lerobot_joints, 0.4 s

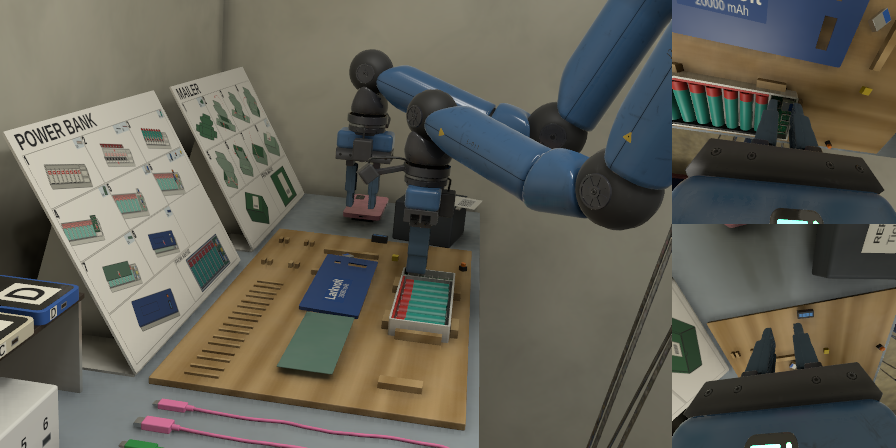R joints 10 17 91 0 -108 -100, 528 -295 83, 0 0 -100, -100 0 0, 28. L joints -43 16 87 0 -103 -137, 411 -93 48, 0 0 -100, 0 -100 0, 20. Torso joints 733. Base. Camera 359 1089 435, 14 -95 -28, -98 -17 7
{"right_j1.pos": 9.9, "right_j2.pos": 17.1, "right_j3.pos": 91.3, "right_j4.pos": -0.2, "right_j5.pos": -108.4, "right_j6.pos": -100.1, "right_grip.pos": 29, "left_j1.pos": -43.1, "left_j2.pos": 15.7, "left_j3.pos": 86.9, "left_j4.pos": -0.2, "left_j5.pos": -102.5, "left_j6.pos": -136.8, "left_grip.pos": 22, "t1.pos": 733.4, "forward.pos": 0.0, "left.pos": 0.0, "turn_left.pos": 0.0}

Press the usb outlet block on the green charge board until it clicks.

{"right_j1.pos": 9.9, "right_j2.pos": 17.1, "right_j3.pos": 91.3, "right_j4.pos": -0.2, "right_j5.pos": -108.4, "right_j6.pos": -100.1, "right_grip.pos": 29, "left_j1.pos": -43.1, "left_j2.pos": 15.7, "left_j3.pos": 86.8, "left_j4.pos": -0.2, "left_j5.pos": -102.5, "left_j6.pos": -136.8, "left_grip.pos": 0, "t1.pos": 733.4, "forward.pos": -0.1, "left.pos": 0.0, "turn_left.pos": 0.0}
